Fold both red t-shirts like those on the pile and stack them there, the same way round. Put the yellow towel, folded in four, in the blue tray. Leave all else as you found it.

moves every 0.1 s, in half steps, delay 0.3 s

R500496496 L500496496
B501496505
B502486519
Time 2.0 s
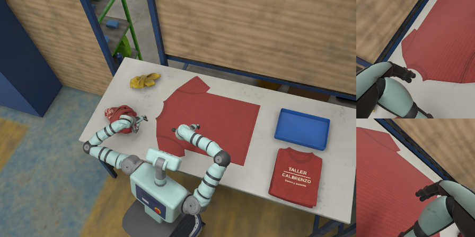C559 R479954491500600500561500580080t513490603i518589604m503590605e520900421 L392970518500600500439500420081t513510603i518411604m503410605e315951470

R504498496 B504474537
B507464551
B508458559
B508456561
B508460556
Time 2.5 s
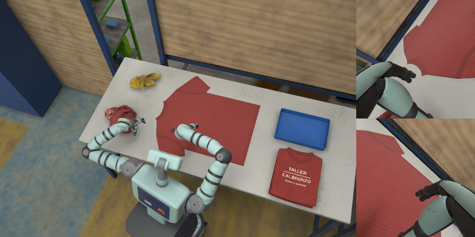C559 R477954492500600500552500585080t513490603i518589604m503590605e526900426 L388970510500600499448500415081t513510603i518411604m503410605e317951455

B507468546
B504478531
L494500502 B501491513
hold
hold
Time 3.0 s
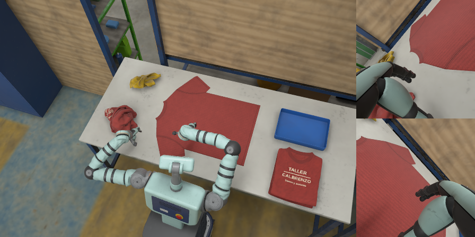C559 R476954492500600500535500594080t513490603i518589604m503590605e534900437 L386969493500600499465499406081t513510603i518411604m503410605e324951426

hold
hold
hold
hold
hold
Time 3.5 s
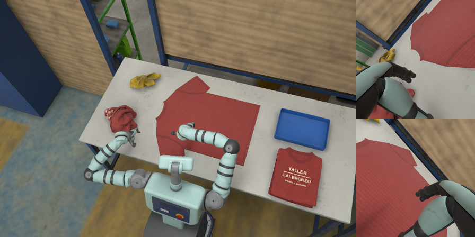C559 R475954493500600500535500594080t513490603i518589604m503590605e534900437 L384970493500600499465500406081t513510603i518411604m503410605e324951425

hold
hold
R500500494498502506500
R499502490495504514500e512508501
R495504488491508523500e516510501
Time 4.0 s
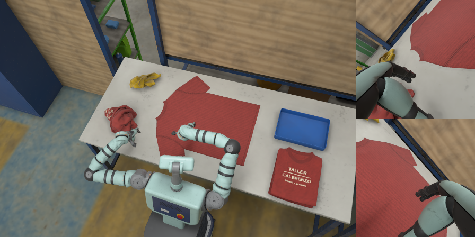C559 R475954492500600500535500594080t513490603i518589604m503590605e534900437 L384970493500600499465499406081t513510603i518411604m503410605e324951425

R489506483486514533500e524514501
R485504477483518543500e532518500
R482502473479522553500e542524496
R480494471472528560500e546528495
R480482469466536568500e553532491
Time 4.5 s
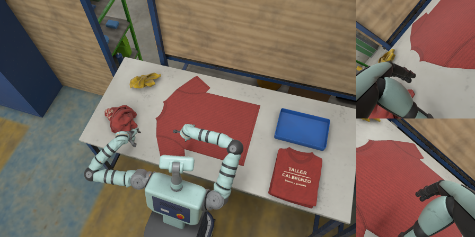C559 R472955489474596491542520589080t513490603i518589604m503590605e540903437 L384970493500600499465500406081t513510603i518411604m503410605e324951425

R480470471457542578500e557536487
R482454473451548583500e561540482
R491436479443556589500e564544476
R507422490434562592500e566548470
R524410501424564596500e564548464
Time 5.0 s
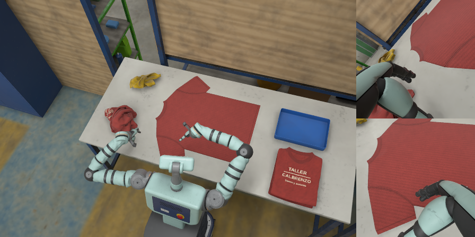C559 R464950482421559484539569561080t513490603i518589604m503590605e552909435 L385970493500600499465500406081t513510603i518411604m503410605e324951425

R545402513416566599500e561548457
R571404524408566603500e563548448
R598412536400564606500e560548441
R622426541393562610500e554544433
R640450542391560612500
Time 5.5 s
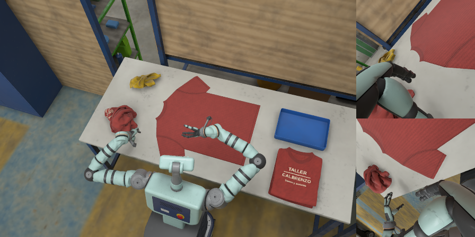C559 R470925484408477532473596490080t513490603i518589604m503590605e569920425 L385970493500600499465500406081t513510603i518411604m503410605e324951425

R652472537393556616500
R659496525395554618500
R665518516401556618500
R670536504409560619500
R677546486419568613500
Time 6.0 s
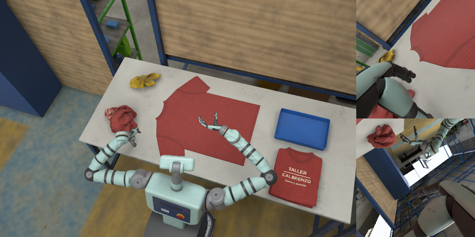C559 R509911497479487597403491477080t513490603i518589604m503590605e583931405 L385970493500600499465499406081t513510603i518411604m503410605e324952425

R686548467430578602500
R692542439441588589500e491476409
R692532411450594573500e483470413
R677520384456594560500e473462416
R652506363463590546500
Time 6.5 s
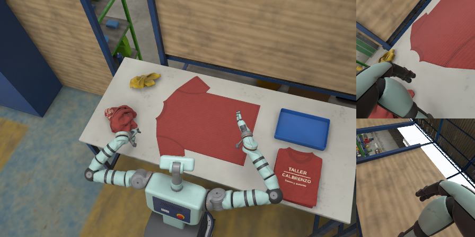C559 R559925493513561578473426562080t513490603i518589604m503590605e586930380 L385969493500600499465499406081t513510603i518411604m503410605e324952425

R621494353466582536500
R589484353470572530500e461464444
R562478359474564527500
R538474368477556523500
R519472381479546519500e464474466
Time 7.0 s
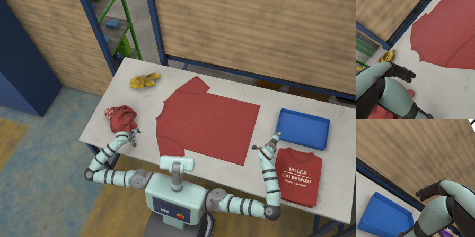C559 R600930458521591535562460567080t513490603i518589604m503590605e579920357 L385969493500600499465500406081t513510603i518411604m503410605e324951425

R508472398483538515500e468478472
R501474414485530511500e471480478
R496476430487524509500e475482485
R495480448492518508500e481486489
R494486464494512504500e486490493
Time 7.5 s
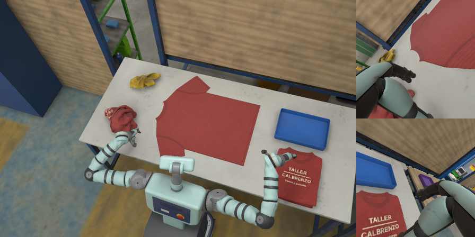C559 R607924425512599510592485537080t513490603i518589604m503590605e567912345 L385969493500600499465499406081t513510603i518411604m503410605e324951426

R497490480496506502500
hold
hold
hold
hold
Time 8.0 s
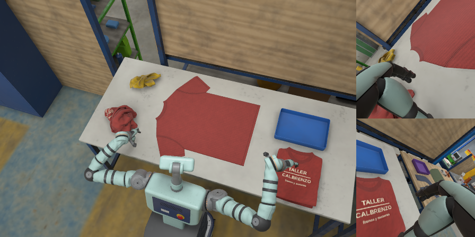C559 R606920415508600503596491526080t513490603i518589604m503590605e562909341 L385969493500600499465499406081t513510603i518411604m503410605e324951426

R498498496
R498496494
hold
hold
hold
B495500500
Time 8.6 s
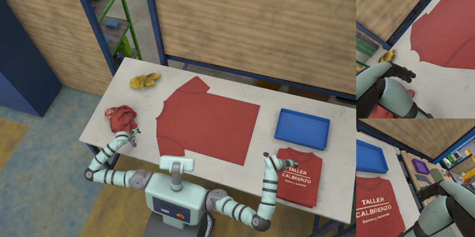C559 R606920415508600502596491526080t513490603i518589604m503590605e562908341 L385969493500600499465500406081t513510603i518411604m503410605e324951426

B483500501
B468499501
B456499501
B448499502
B446499503
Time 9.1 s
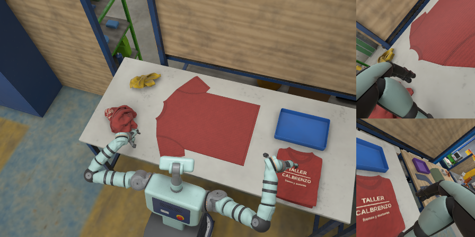C559 R604921410508600502596492526080t513490603i518589604m503590605e559909334 L383970488500600499465499406081t513510603i518411604m503410605e322952418

R502500504 B450499502
B459500501
B472500501
B488500501
hold
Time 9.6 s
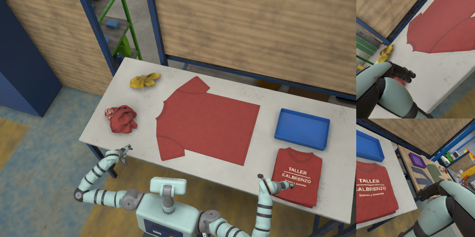C559 R594920382508600503596491527080t513490603i518589604m503590605e551908310 L372969459500600500466500406081t513510603i518411604m503410605e313951392

hold
hold
hold
hold
hold
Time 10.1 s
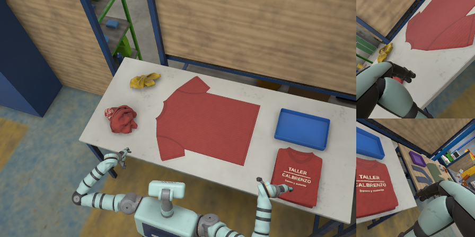C559 R593921382508600502596492527080t513490603i518589604m503590605e550909307 L371970458500600499466499406081t513510603i518411604m503410605e312951389

hold
hold
R495504522500494500500t500501500i500499500m500499500 L512498503t500499500i500501500m500501500
R487510545500488500500t500502501i500498501m500497500 L524496501500502500500t500498501i500502501m500503500
R482518569500484502500t500509503i500494502m500496501 L534498504500504500500t500491503i500506502m500504501
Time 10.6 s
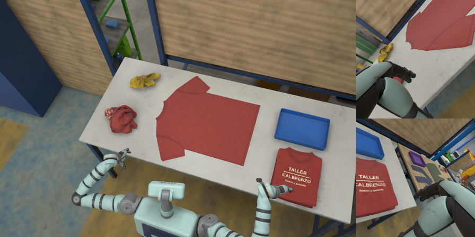C559 R593920381508600502596491527080t513490603i518589604m503590605e550908307 L371969457500600499466500406081t513510603i518411604m503410605e312951389

R479526585498480502500t500503501i500497501m500498500e553522561 L542500508500506500500t500497501i500503501m500502500
R479530583498480502500t500504501i500497501e556534565 L543500511m500502500
R480528575500482502500t500508501i500495501m500498500e550540563 L540498508502504498500
R480526565502482502500t500501500i500499500m500497500e527520550 L536498506502504498500t500499500i500500499m500499500
R480530561502482502500t500511502i500495501m500495500e498484534 L536500506500504500500t500490502i500503501m500503500
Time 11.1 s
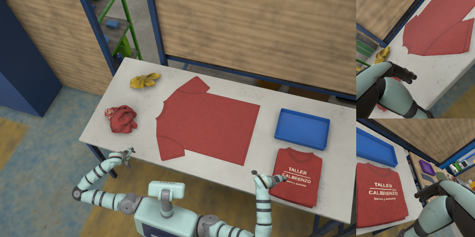C559 R589925398507600502591493540078t513495605i518584606m503586606e558911317 L379970459500600499463499407078t513505605i518416606m503414606e313946395

R478532563500480502500t500498499i500502499m500498500 L536502506500504500500t500498500i500498499
R476536569500478502500t500502500i500499500m500499500 L538504508500504498500t500499500i500498499m500504500
R476542573500478502500t500512500i500493501m500496500 L539504510500506498500t500500499m500505500
R476546571500478502500t500499499i500498499m500497500 L541504510502506500500t500499499i500498499
R476548567502476502500t500502500i500498500 L541504510502504500500i500501499m500504500
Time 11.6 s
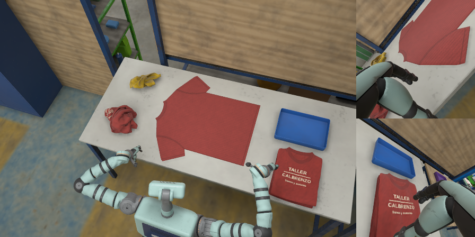C559 R583936419505600501582495557068t513501606i518581606m503583605e561908331 L391971462500600499460499409071t513502605i518419607m504417605e317937406

R474550561502476502500t501513499i500491500m500493500 L541506510500504498500i500501499m500501500
R475552557502476502500t500499499i500501499m500496500 L541506510500506498500t500490501m500504500
R473552554500476502500i500501499 L539506510t500498500i500492498m500503500
R471554552500478502500t499493499i500503499m500498500 L539508510502504500500t500496500i500496498m500505500
R471556548500478502500t500502500i500499500e505518548 L539510512500506500500i500501498m500503500
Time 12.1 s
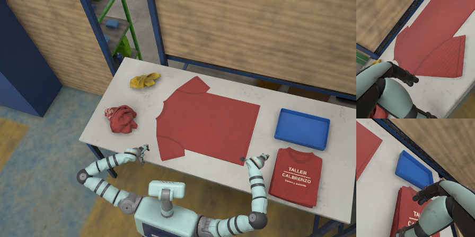C559 R577949436503600501569497572052t513510606i518573607m504577605e557903342 L402973466500600499456499410065t513500604i517424608m504421605e322930413

R471556544500476502500t501513499i500493500m500495499e509526545 L537512512500506498500t500497500m500504500
R472558538500476502500t500501500i500499500m500498500e508526543 L537512510502504498500
R470560536500478502500t500501500i500497500m500495500e506528542 L537514510502504500500t500496500i501504499m500505500
R470564532502482502500t499498500i500501500m500500501e506530542 L535522512i501501500
R470568530502484500500t500509499i500496500m500497500e501530544 L533536512i500505500m500505500
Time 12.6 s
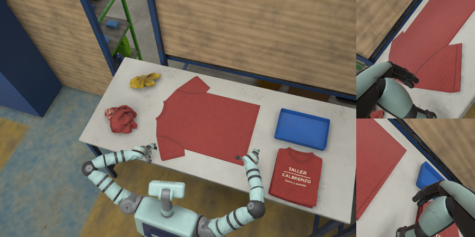C559 R568967451501600499551500586046t513513605i518572606m504572605e558907358 L414977470500600500451500413055t513494605i517425606m504427605e333920423

R472574528502484500500t500501500i500499500m500497500 L535548512500500498500t500497500
R473574524502486500500t500502500i500497500m500495500 L531552514t500497500i500506500m500504500
R479558517500490500500i500497500m500495500 L523542509t500496500i500503500
R485538509500492500500m500497500e501524524 L516526505t500496500i500504500
R492516502i500496500 L506512500t500495499i500504499m500503499
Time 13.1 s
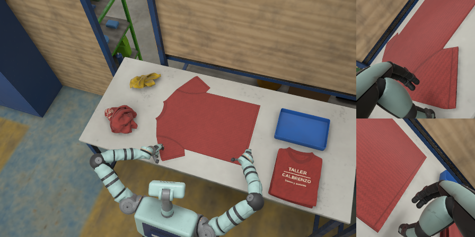C559 R562985459500600500538500592043t513514605i518571606m504569605e558913367 L423987473500600500450500413047t513491605i518430606m504433605e343916430

Rt500502500i500499500m500499500 Lt501483497i500512498m500506498
Rt501509498i500495499m500497499 Lt500496499i500503499m500501499
Rt500500499i500498500m500500499 L500496498t500503500i500498500m500498500
Rt500498500m500501500 Lt499508501m500496501
L496494502
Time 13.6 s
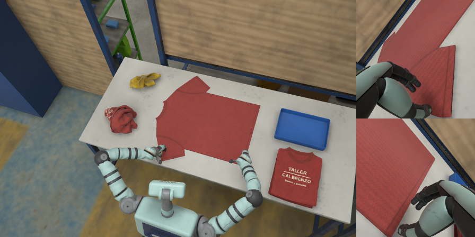C559 R559993461500600500534500594039t513514605i518567606m504565605e557917372 L426993475500600500450500413029t513480604i518439605m504438604e350916435

L484490505504496502500
L471484512506492504500
L457478520508490504500e483492483
L444472525510488505500e477488475
L436468528512484505500e472490470
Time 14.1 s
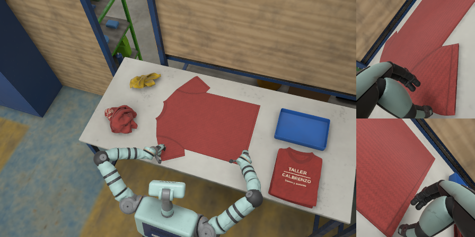C559 R559993461500600500534500594039t513514604i518565606m504565605e557917372 L424992476499600502452501412038t513486604i518435605m504435605e349916434

L428468528512480505500e466498468
L422468524510478503500e462504466
L423474518508478500500e458512465
L427480514506478498500e460522470
L437490508504480496500e459532474
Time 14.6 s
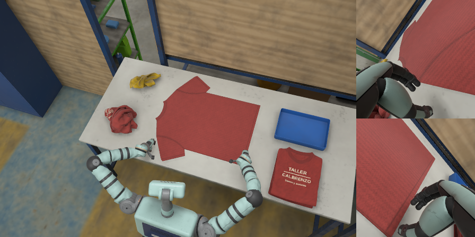C559 R559993461500600500534500594039t513513604i518565606m504565605e557917372 L405984485495599511467509406038t513486604i518435605m504435605e337916424

L452502503500484492500e467540480
L472512498496488492500e472546492
L492520494494494492500e482552507
L515526489492500492500e487558517
L537524484490508491500e496558528
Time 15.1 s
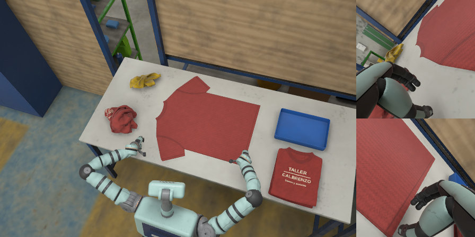C559 R559993461500600500534500594039t513513604i518565606m504565605e557917372 L391983487499599512484512402038t513486604i518435605m504435605e326928418

L553526483490514493500e508564541
L567524482492518496500e521558551
L575520478494520498500e529550554
L576510476496522500500e533534552
L572506476496522504500e537524552
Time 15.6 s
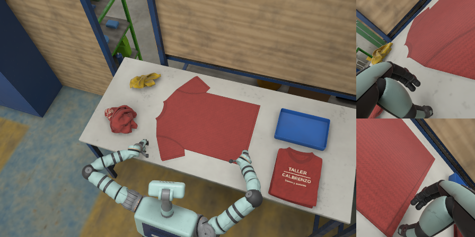C559 R559993461500600500534500594039t513513604i518565606m504565605e557917372 L400991484506600504478505403038t513486604i518435605m504435605e325940424

L566502476498522506500e539514548
L557500477500520506500e538506542
L545498479500516504500e530502532
L533498482502514504500e529502526
L523496487502510504500e521500519
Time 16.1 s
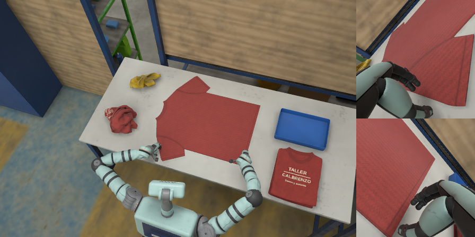C559 R559993461500600500534500594039t513513604i518565606m504565605e557917372 L421994478503600499457501410038t513486604i518435605m504435605e336948440

L512498493e509502511
hold
hold
hold
hold
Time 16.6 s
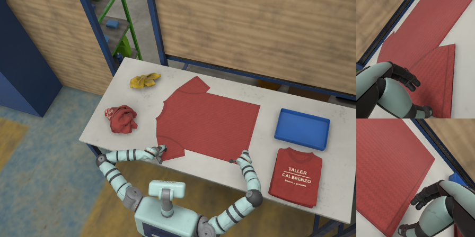C559 R559993461500600500534500594039t513513604i518565606m504565605e557917372 L426994475500600500450500413038t513486604i518435605m504435605e341947443

hold
hold
L498494498
L498492496
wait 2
L500498498
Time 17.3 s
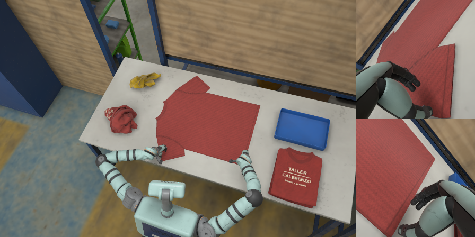C559 R559993461500600500534500594039t513513604i518565606m504565605e557917372 L426994475500600500451500413038t513486604i518435605m504435605e340947443

R500496496
R508488494502500498500
R521476491504502494500
R535462484504502492500e503486478
R547450477507502490500e502478470
R556440469509502486500e504476458
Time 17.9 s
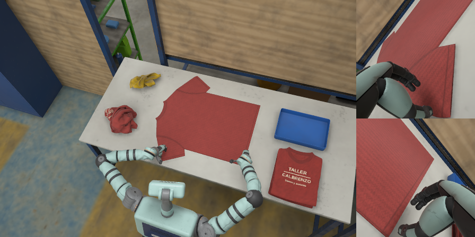C559 R561992461501600501534499594039t513513604i518565606m504565605e558917371 L426994475500600500451500413038t513486604i518435605m504435605e340947443

R564432460509502484500e507478448
R567430452509504486500e510482440
R567436446511504489500e512488435
R564444440513504491500e514498429
R556456439512502495500e516510429
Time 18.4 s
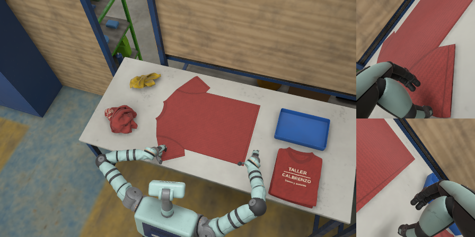C559 R576976453512599508535488593039t513513604i518565606m504565605e560911359 L426994475500600500451500413038t513486604i518435605m504435605e340947443

R543472444512498497500e518522433
R527486453512494501500e519534441
R510504465512492505500e523548451
R499520478510494509500e526560465
R501540486503502514500e529572484
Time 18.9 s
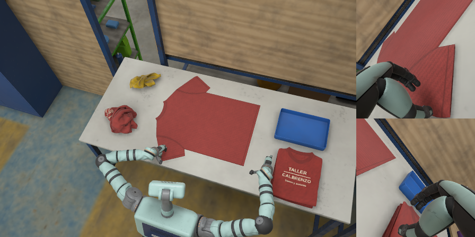C559 R591965438518596520535475590039t513513604i518565606m504565605e565913338 L426994475500600500451500413038t513486604i518435605m504435605e340947443

R500560494497510522500e532588502
R489572511490512525500e533596524
R468572532487508521500e529594552
R447564549485504517500e520580569 Le504502502
R432552560485500511500e511562581
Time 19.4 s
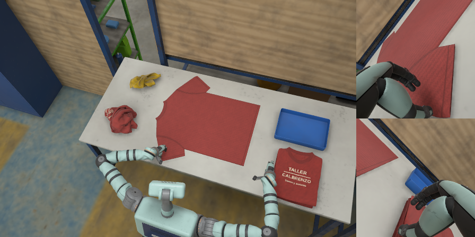C559 R592977435504597523540477589039t513513604i518565606m504565605e572931330 L426994475500600500451500413038t513486604i518435605m504435605e340947443

R424536564486494505500e503546588
R422522560486492499500e497532586
R427512554488492495500e491520584
R433504548490490493500e490512574
R444496539492492492500e489502559
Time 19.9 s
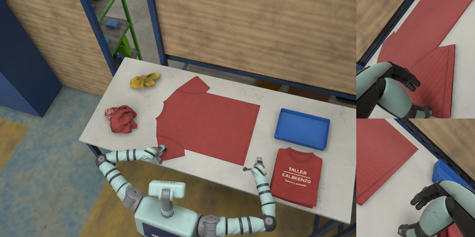C559 R576993450492599509541495591039t513513604i518565606m504565605e577950348 L426994475500600500451500413038t513486604i518435605m504435605e340947443

R456496527494494492500e487502551
R469492518498496494500e490500533
R482494507500498498500e495500518
hold
R500496500
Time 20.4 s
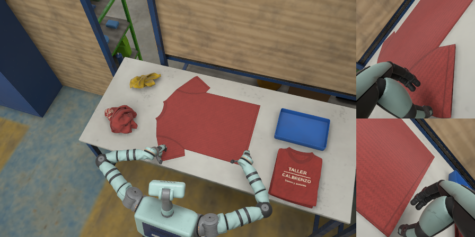C559 R560994462500600500535500594039t513513604i518565606m504565605e574952368 L426994475500600500451500413038t513486604i518435605m504435605e340947443

hold
hold
R498510498500500498500 L498512498500502500500
R500526498 L498526498
R500534500 L500534500
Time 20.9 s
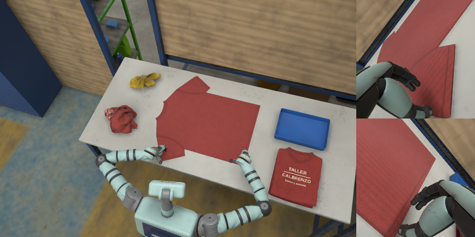C559 R559994462499600500534500594039t513513604i518565606m504565605e573952369 L426994475500600500451500413038t513486604i518435605m504435605e340947443

R500536500500498500500 L500538500
R500530500 L500530498
R498520498 L498518498
R498512496 L498510498
R498506498 L500508496
